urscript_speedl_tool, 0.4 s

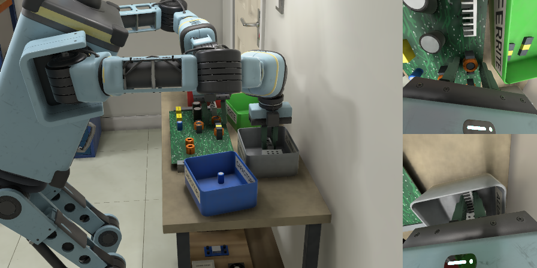R 175 649 1261, 0 100 -1, 100 0 9, 15. L 31 639 1421, 12 99 -4, 98 -12 -18, 45. Base. Camera 660, -1 44 90, 100 2 0

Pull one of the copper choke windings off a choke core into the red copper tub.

speedl(in_tool([0.000, 0.000, 0.000, 0.00, 0.00, 0.00]), a=5) # right
rq_move(255) # right
speedl(in_tool([0.008, 0.000, 0.001, 0.23, 0.06, -0.51]), a=5) # left
rq_move(150) # left
set_base([-0.001, 0.001, 0.001])
